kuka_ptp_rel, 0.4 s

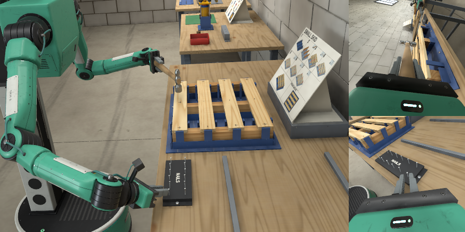R joints 4 47 19 62 -76 78 -86, 546 -627 48, 62 63 -47, 71 -71 0, 14. L joints -4 27 -1 111 110 -57 16, 508 183 166, 39 -92 3, 2 -2 -100, 32. Torso joints 644. Base. Camera 647 -1528 749, -5 89 -45, 100 2 -6

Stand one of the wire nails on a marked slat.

R: PTP_REL {A1 0.63, A2 -0.46, A3 -0.71, A4 -0.55, A5 -0.31, A6 -0.40, A7 -0.39}
L: PTP_REL {A1 0.05, A2 0.00, A3 -0.03, A4 -0.04, A5 -0.02, A6 0.01, A7 0.03}
L: GRIP(0.0)
